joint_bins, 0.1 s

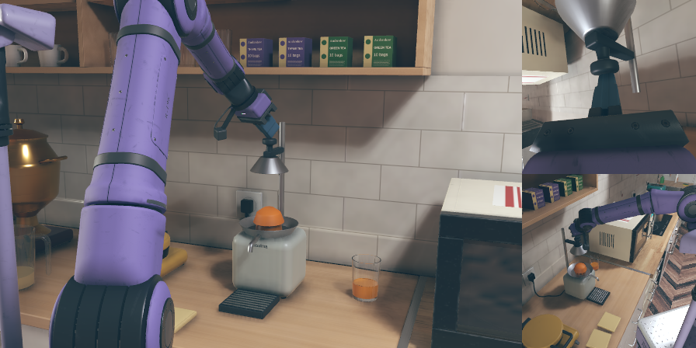R joints -64 25 -8 86 -42 43 69, 690 504 409, 69 17 -70, -24 97 -1, 0. Camera 155 -695 539, 38 91 -18, 92 -39 1

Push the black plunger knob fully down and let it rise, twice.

126 131 125 133 124 122 135 0
